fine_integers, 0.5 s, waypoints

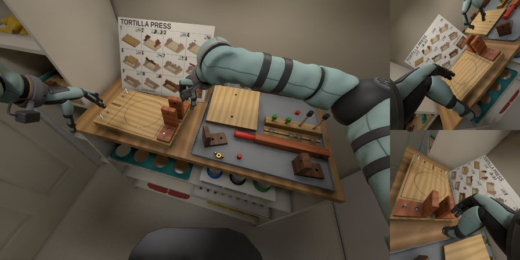R 524 29 152, -3 4 -100, 83 55 0, 35, tips 13 16 105, 18 63 105, 3 63 105. L 431 301 181, 0 0 -100, -91 42 0, 81, tips 13 10 103, 18 -89 104, 3 -90 105. Base. Camera 146 3 498, 61 1 -80, 1 -100 0
52385,2922,15157,-14683,-27331,-294,3494,1289,1557,10471,1753,6332,10545,309,6290,10544,43137,30073,18135,16902,-26449,59,8060,1276,1033,10331,1780,-8904,10426,345,-8953,10525,0,0,0

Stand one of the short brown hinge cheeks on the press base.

49187,-570,13965,-5090,-30749,36,3480,1300,1533,10472,1731,6314,10545,312,6298,10540,43135,30076,18136,16905,-26447,39,8060,1276,1033,10331,1780,-8904,10426,345,-8953,10525,1,2,-1
